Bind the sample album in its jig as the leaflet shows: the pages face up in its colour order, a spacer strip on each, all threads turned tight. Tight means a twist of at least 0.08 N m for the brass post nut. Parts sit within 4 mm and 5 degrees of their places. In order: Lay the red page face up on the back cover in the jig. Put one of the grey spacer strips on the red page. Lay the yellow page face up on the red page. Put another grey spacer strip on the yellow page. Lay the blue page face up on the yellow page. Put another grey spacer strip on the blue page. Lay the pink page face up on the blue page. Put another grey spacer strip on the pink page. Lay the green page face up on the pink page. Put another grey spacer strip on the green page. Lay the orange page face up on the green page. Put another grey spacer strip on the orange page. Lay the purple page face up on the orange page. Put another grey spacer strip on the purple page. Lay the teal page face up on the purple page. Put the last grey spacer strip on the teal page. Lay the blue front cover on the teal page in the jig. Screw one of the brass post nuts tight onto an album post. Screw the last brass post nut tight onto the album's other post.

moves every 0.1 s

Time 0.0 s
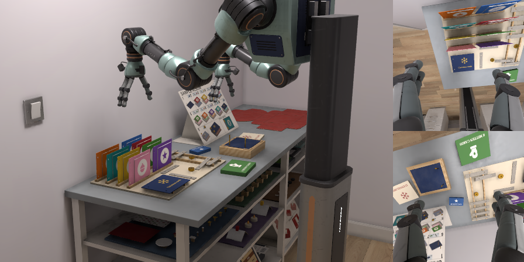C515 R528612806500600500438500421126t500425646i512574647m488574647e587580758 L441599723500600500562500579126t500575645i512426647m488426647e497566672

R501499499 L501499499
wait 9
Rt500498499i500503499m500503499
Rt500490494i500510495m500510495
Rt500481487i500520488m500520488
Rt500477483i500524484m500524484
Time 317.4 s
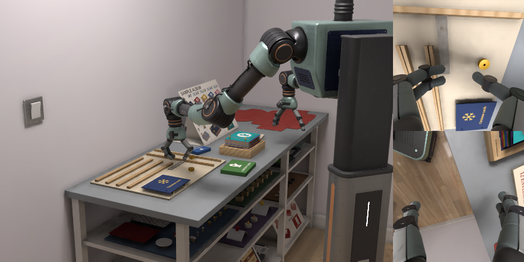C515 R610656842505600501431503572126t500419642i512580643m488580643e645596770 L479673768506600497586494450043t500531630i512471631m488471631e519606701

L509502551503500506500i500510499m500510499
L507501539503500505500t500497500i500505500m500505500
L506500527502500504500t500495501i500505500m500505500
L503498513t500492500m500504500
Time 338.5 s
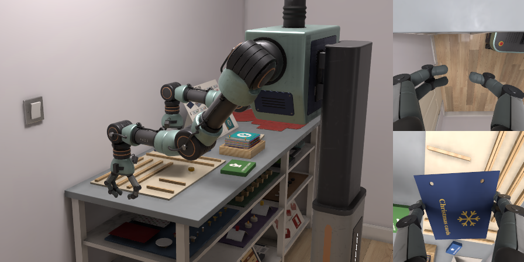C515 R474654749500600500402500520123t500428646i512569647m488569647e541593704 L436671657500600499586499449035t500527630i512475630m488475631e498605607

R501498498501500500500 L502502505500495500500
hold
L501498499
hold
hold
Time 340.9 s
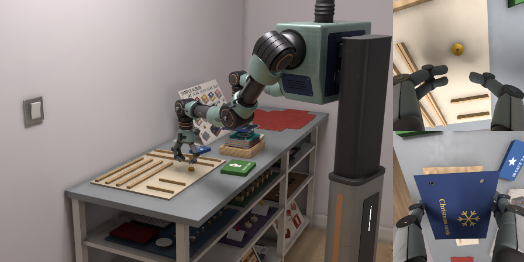C515 R550655831500600500411500546123t500428646i512568647m488569647e602593770 L489671754499600500571500430035t500527630i512475630m488475631e535604688

B502486493
hold
hold
hold
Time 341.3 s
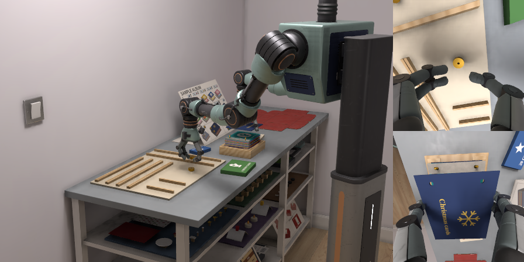C515 R553654833500600500412500547123t500428646i512568647m488569647e605593772 L492672757500600500570500429035t500527630i512475630m488475631e537604692

hold
hold
hold
hold
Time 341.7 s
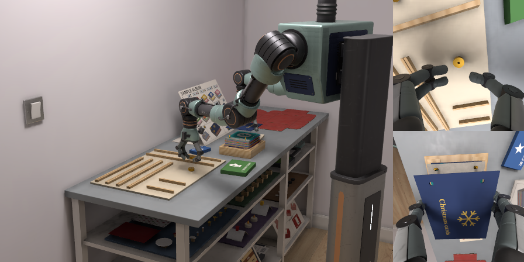C515 R553654834500600500412500547123t500428646i512568647m488569647e605593773 L492671757500600500570500429035t500527630i512475630m488475631e537604692

hold
hold
hold
hold
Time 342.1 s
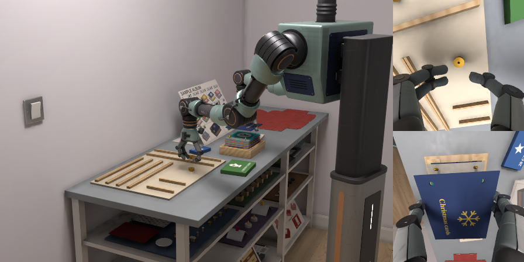C515 R553654833500600501412500547123t500428646i512568647m488569647e606593773 L492671757500600500570500429035t500527630i512475630m488475631e537604692

hold
R505501504 L503508501
R508502508 L504516502
R507501506 L504519503
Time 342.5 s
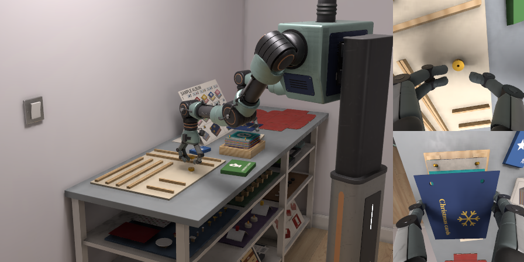C515 R555655835501600501411500547123t500428646i512568647m488569647e606592774 L492675758500600500570500429035t500527630i512475630m488475631e537604692

L502517502
L502515500
R500498498 L501512498
L500507498
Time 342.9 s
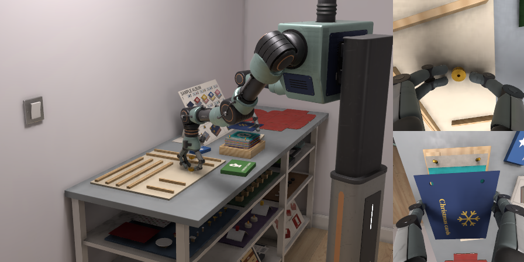C515 R555655836500600500412500547123t500428646i512568647m488569647e606592774 L493682759500600500571500429035t500527630i512475630m488475631e535601694

hold
hold
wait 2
Rt500520505i500483504m500481504
L501499497
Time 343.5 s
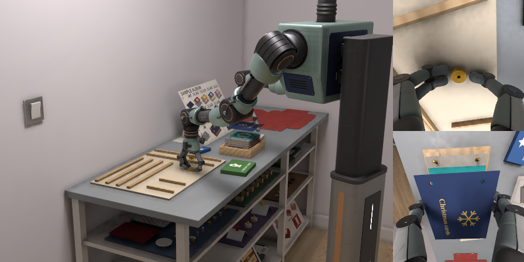C515 R555655836500600500412500547123t500428646i512568647m488569647e606592774 L493683759500600500570500429035t500527630i512475630m488475631e534601694

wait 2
L501498499
hold
Lt500494500i500504500m500504500
Lt500493500i500505500m500505500
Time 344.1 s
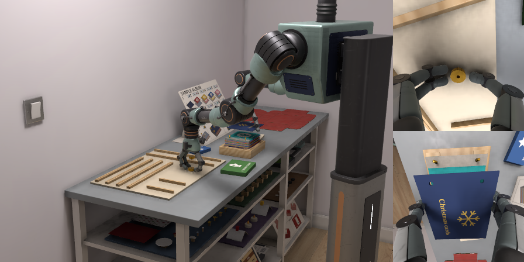C515 R555655836500600500412500547123t500428646i512568647m488568648e606592774 L493683759500600500570500429033t500526630i512475630m488475631e535602694

Li500505500m500505500
Li500505500m500505500
Li500505500m500505500
Lt500498500i500505500m500505500
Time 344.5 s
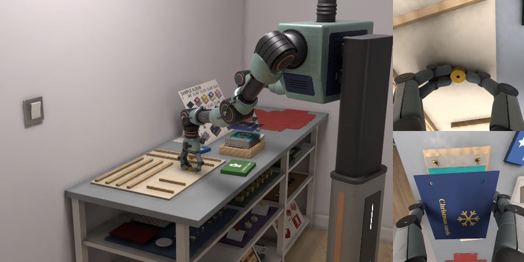C515 R555655836500600500412500547123t500428646i512568647m488568648e606592774 L493683759500600500570500429022t500520630i512481630m488481631e535602694

Lt500497500i500505500m500505500
Lt500501500i500505500m500505500
Lt500500499i500501499m500501499
Lt500497497i500501498m500502498
